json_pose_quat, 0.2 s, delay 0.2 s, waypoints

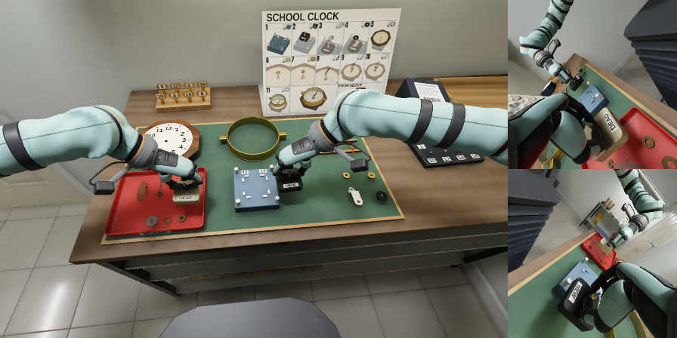R 426 -114 93, 1 3 -100, 1 100 3, 0, tips 15 29 90, 16 44 92, 5 37 53. L 414 111 92, 0 -5 -100, -2 100 -5, 0, tips 15 -29 90, 16 -44 92, 6 -37 55. Base. Head -5 46. Camera 148 -7 521, 58 -6 -81, -8 -100 1
{"right": {"position": [0.426, -0.114, 0.093], "rotation": [0.005, 0.007, 1.000, 0.013], "gripper": 0.000, "thumb": [0.015, 0.029, 0.090], "index": [0.016, 0.044, 0.092], "middle": [0.005, 0.037, 0.053]}, "left": {"position": [0.414, 0.111, 0.092], "rotation": [0.001, -0.010, 1.000, -0.023], "gripper": 0.000, "thumb": [0.015, -0.029, 0.090], "index": [0.016, -0.044, 0.092], "middle": [0.006, -0.037, 0.055]}, "base": [0.000, 0.000, 0.000], "head": [-0.086, 0.802]}

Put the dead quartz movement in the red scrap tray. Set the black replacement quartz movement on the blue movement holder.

{"right": {"position": [0.440, -0.039, 0.085], "rotation": [0.021, 0.026, 0.999, 0.040], "thumb": [0.016, 0.033, 0.088], "index": [0.017, 0.040, 0.089]}, "left": {"position": [0.401, 0.192, 0.078], "rotation": [0.002, -0.003, 1.000, -0.002], "thumb": [0.015, -0.034, 0.088], "index": [0.017, -0.040, 0.089]}}
